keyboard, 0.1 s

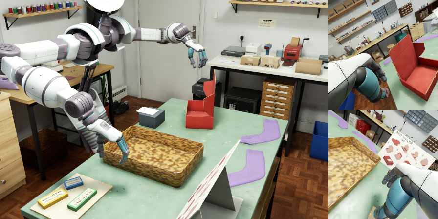R -212 701 1096, 0 100 1, 94 0 -34, 78, tips 21 9 154, 30 107 155, 6 107 155. L 214 567 1966, 10 98 -17, -83 18 53, 20, tips 22 -37 153, 30 -77 155, 6 -79 154. Base. Camera 843, 0 41 91, 100 0 0

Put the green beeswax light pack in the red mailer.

R> a18 f7 s22 e1
